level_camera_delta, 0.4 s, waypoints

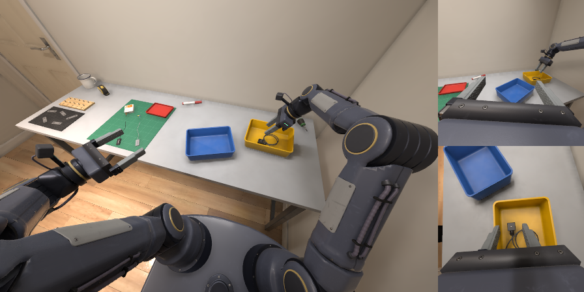R 237 495 500, -47 87 17, 34 0 94, 48. L -273 341 284, 63 7 78, 78 2 -63, 110. Camera 624, 0 78 62, 100 0 0

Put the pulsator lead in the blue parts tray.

R485603503500500500493 L500500500500500500500
